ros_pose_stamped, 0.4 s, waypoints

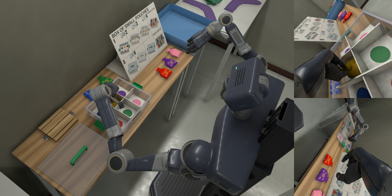R 399 -400 195, 50 -4 -87, 8 100 0, 25, tips 15 19 124, 15 74 125, 6 44 74, -10 40 66, -22 39 60. L 614 48 49, 25 -3 -97, -9 99 -5, 0, tips 15 -36 124, 16 -53 126, 6 -43 70, -10 -41 62, -22 -39 56. Base. Camera 97 636 1086, 28 -54 -79, -83 -55 9
right_pose: {position: {x: 0.3994, y: -0.4001, z: 0.1952}, orientation: {x: 0.041, y: 0.965, z: -0.012, w: 0.258}}
right_gripper: {position: 0.0246}
right_thumb: {thumb_x: 0.0152, thumb_y: 0.0192, thumb_z: 0.1243}
right_index: {index_x: 0.0153, index_y: 0.0740, index_z: 0.1255}
right_middle: {middle_x: 0.0060, middle_y: 0.0435, middle_z: 0.0744}
right_ring: {ring_x: -0.0101, ring_y: 0.0402, ring_z: 0.0662}
right_little: {little_x: -0.0217, little_y: 0.0388, little_z: 0.0595}
left_pose: {position: {x: 0.6135, y: 0.0481, z: 0.0492}, orientation: {x: -0.048, y: 0.991, z: -0.022, w: 0.125}}
left_gripper: {position: 0.0000}
left_thumb: {thumb_x: 0.0152, thumb_y: -0.0359, thumb_z: 0.1245}
left_index: {index_x: 0.0163, index_y: -0.0530, index_z: 0.1260}
left_middle: {middle_x: 0.0064, middle_y: -0.0435, middle_z: 0.0696}
left_ring: {ring_x: -0.0098, ring_y: -0.0412, ring_z: 0.0615}
left_little: {little_x: -0.0217, little_y: -0.0394, little_z: 0.0561}
base: {forward: 0.0000, left: 0.0000, turn_left: 0.000}

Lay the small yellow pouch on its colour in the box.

right_pose: {position: {x: 0.3993, y: -0.3999, z: 0.1954}, orientation: {x: 0.040, y: 0.965, z: -0.012, w: 0.258}}
right_gripper: {position: 0.0243}
right_thumb: {thumb_x: 0.0152, thumb_y: 0.0188, thumb_z: 0.1244}
right_index: {index_x: 0.0152, index_y: 0.0742, index_z: 0.1255}
right_middle: {middle_x: 0.0060, middle_y: 0.0433, middle_z: 0.0746}
right_little: {little_x: -0.0214, little_y: 0.0389, little_z: 0.0595}
left_pose: {position: {x: 0.6206, y: 0.0498, z: 0.0400}, orientation: {x: -0.044, y: 0.990, z: -0.022, w: 0.132}}
left_gripper: {position: 0.0044}
left_thumb: {thumb_x: 0.0152, thumb_y: -0.0304, thumb_z: 0.1245}
left_index: {index_x: 0.0153, index_y: -0.0627, index_z: 0.1260}
left_middle: {middle_x: 0.0064, middle_y: -0.0435, middle_z: 0.0732}
left_ring: {ring_x: -0.0098, ring_y: -0.0412, ring_z: 0.0631}
left_little: {little_x: -0.0207, little_y: -0.0394, little_z: 0.0581}
